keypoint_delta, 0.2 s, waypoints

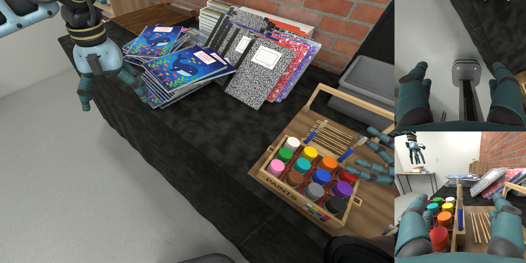R 425 405 267, -75 -2 66, 66 1 75, 112, tips 19 -66 131, 19 65 131, -19 65 131, -19 -65 132. L -192 292 343, 0 100 0, 98 0 21, 112, tips 19 66 131, 19 -66 131, -19 -66 131, -19 66 131. Base. Camera 528, 0 78 63, 100 0 0

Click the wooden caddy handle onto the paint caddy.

R501471503507513509491513491t500511500i500489500m500489500r500510500 L500500500500500500500500500 B500500500
